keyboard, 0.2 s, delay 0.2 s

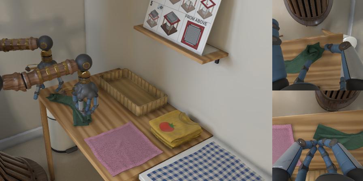R -215 919 1290, 0 100 0, 23 0 97, 10, tips 0 -15 178, 15 0 178, 0 15 178, -16 0 178. L -460 932 1533, 0 100 0, -95 0 30, 71, tips 0 45 179, 146 0 158, 0 -45 179, -146 0 157. Base. Camera 998, 3 52 86, 100 -5 0

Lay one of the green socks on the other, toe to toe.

R> a7 f2 w10 e4 x10 thumb 0 -2 1 index 2 0 3 middle 0 2 3 ring -2 0 2
